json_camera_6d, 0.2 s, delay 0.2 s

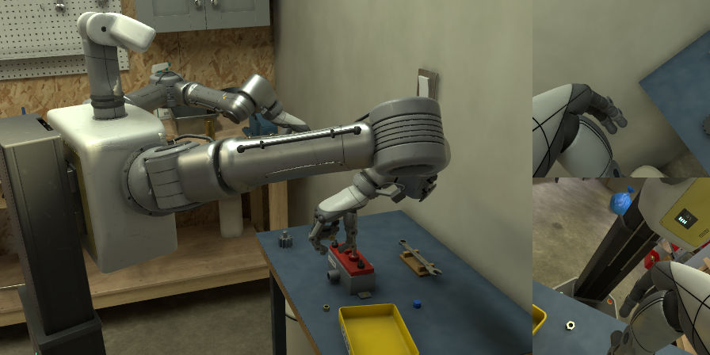R 145 160 1127, -3 93 37, -100 1 -10, 10, tips 17 33 122, 18 69 123, 7 47 79, -11 43 71. L 87 -55 1502, 3 93 37, -96 13 -23, 67, tips 12 -9 134, 26 -92 136, 6 -93 136, -11 -44 71. Base. Camera 692, -4 -93 -37
{"right": {"position": [0.145, 0.160, 1.127], "rotation": [0.094, 0.367, -0.926, -0.995, 0.006, -0.098], "gripper": 0.010, "thumb": [0.017, 0.033, 0.122], "index": [0.018, 0.069, 0.123], "middle": [0.007, 0.047, 0.079], "ring": [-0.011, 0.043, 0.071]}, "left": {"position": [0.087, -0.055, 1.502], "rotation": [0.264, 0.350, -0.899, -0.964, 0.128, -0.233], "gripper": 0.067, "thumb": [0.012, -0.009, 0.134], "index": [0.026, -0.092, 0.136], "middle": [0.006, -0.093, 0.136], "ring": [-0.011, -0.044, 0.071]}, "base": [0.000, 0.000, 0.000]}

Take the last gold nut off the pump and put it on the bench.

{"right": {"position": [0.185, 0.121, 1.214], "rotation": [-0.411, 0.354, -0.840, -0.911, -0.189, 0.365], "gripper": 0.009, "thumb": [0.017, 0.033, 0.122], "index": [0.018, 0.069, 0.123], "middle": [0.007, 0.047, 0.080], "ring": [-0.011, 0.043, 0.071]}, "left": {"position": [0.088, -0.055, 1.503], "rotation": [0.264, 0.351, -0.899, -0.964, 0.128, -0.233], "gripper": 0.067, "thumb": [0.012, -0.009, 0.134], "index": [0.026, -0.092, 0.136], "middle": [0.006, -0.093, 0.136], "ring": [-0.011, -0.044, 0.071]}, "base": [0.000, 0.000, 0.000]}
